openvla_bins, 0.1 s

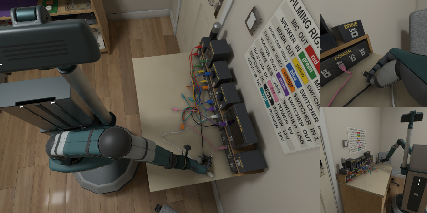R 246 275 957, 63 -23 74, 60 74 -29, 0, tips 17 37 124, 17 56 125, 7 45 63. Base. Camera 996, 4 -38 -92

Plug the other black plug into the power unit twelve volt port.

128 128 128 128 128 128 0 128 124 130 127 133 131 128 128 128 128 128 128
